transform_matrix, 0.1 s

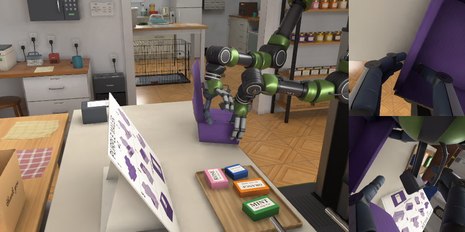R 624 140 134, 3 75 -66, -43 61 67, 91, tips 0 -53 146, 12 55 147, -12 55 147. L 551 123 34, 19 9 -98, -10 -99 -11, 6, tips 0 11 142, 12 -9 145, -12 -14 146. Base. Camera 1018 1158 545, -20 -91 -36, -98 22 -1
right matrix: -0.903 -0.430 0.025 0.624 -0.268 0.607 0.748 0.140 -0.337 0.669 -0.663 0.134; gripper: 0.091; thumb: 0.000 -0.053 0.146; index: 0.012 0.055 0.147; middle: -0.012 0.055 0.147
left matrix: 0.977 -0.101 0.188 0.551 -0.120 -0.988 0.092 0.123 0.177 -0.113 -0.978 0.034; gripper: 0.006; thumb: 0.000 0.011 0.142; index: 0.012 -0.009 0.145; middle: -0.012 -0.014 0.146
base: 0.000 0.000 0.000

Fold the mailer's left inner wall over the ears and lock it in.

right matrix: -0.964 -0.107 0.242 0.636 0.136 0.584 0.800 0.095 -0.227 0.804 -0.549 0.144; gripper: 0.078; thumb: 0.000 -0.044 0.146; index: 0.012 0.047 0.147; middle: -0.012 0.046 0.147
left matrix: 0.978 -0.098 0.183 0.550 -0.117 -0.989 0.096 0.124 0.171 -0.115 -0.978 0.030; gripper: 0.000; thumb: 0.000 0.006 0.140; index: 0.012 -0.007 0.144; middle: -0.012 -0.006 0.144
